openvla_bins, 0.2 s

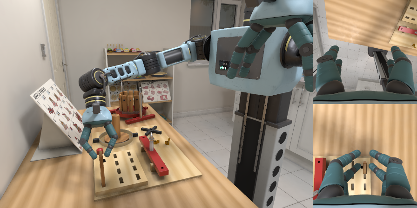R -158 140 545, 17 96 -24, -95 9 -31, 19, tips 19 -17 131, 19 18 131, -19 17 131, -19 -18 131. L 195 -48 324, 0 96 28, -51 -24 82, 112, tips 19 66 131, 19 -66 131, -19 -66 131, -19 66 131. Base. Camera 1212, 0 -96 -28

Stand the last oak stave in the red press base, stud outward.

128 128 128 128 128 128 25 128 131 128 128 127 128 128 126 128 128 130 128 128 128 128 128 128 128 255 128 128 128 128 128 128 128 128 128 128 128 128 128 128 128
